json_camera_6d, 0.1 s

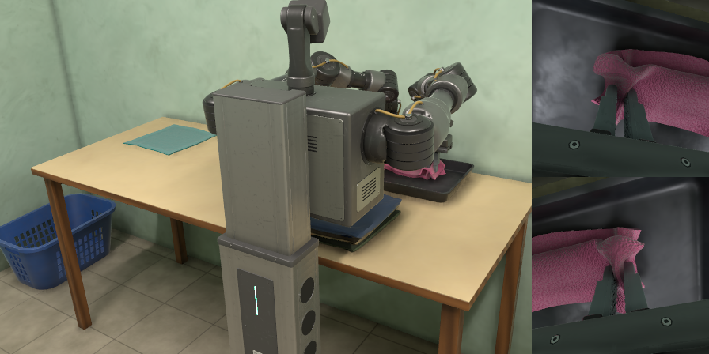R 551 -30 1908, 12 88 47, 81 18 -56, 10. L 420 -63 1998, 12 87 47, 81 19 -56, 10. Base. Camera 797, -6 -92 -39
{"right": {"position": [0.551, -0.030, 1.908], "rotation": [0.577, -0.444, 0.686, 0.808, 0.184, -0.560], "gripper": 0.010}, "left": {"position": [0.420, -0.063, 1.998], "rotation": [0.580, -0.446, 0.682, 0.805, 0.190, -0.562], "gripper": 0.010}, "base": [0.000, 0.000, 0.000]}

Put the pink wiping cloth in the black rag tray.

{"right": {"position": [0.552, -0.029, 1.909], "rotation": [0.577, -0.444, 0.685, 0.807, 0.182, -0.562], "gripper": 0.003}, "left": {"position": [0.420, -0.062, 1.999], "rotation": [0.580, -0.445, 0.682, 0.806, 0.190, -0.561], "gripper": 0.003}, "base": [0.000, 0.000, 0.000]}
